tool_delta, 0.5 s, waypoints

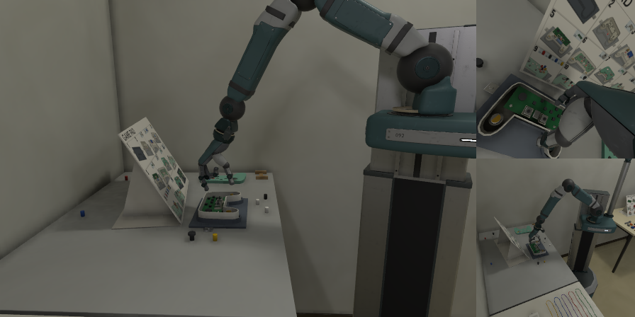R -64 310 980, 30 95 -6, -91 30 28, 47, tips 15 5 125, 15 91 126, 6 43 74. Base. Camera 1178, 0 23 97, 100 1 0

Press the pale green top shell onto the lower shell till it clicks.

R510490499486514518513t500491500i501507500m500500500 B500500500
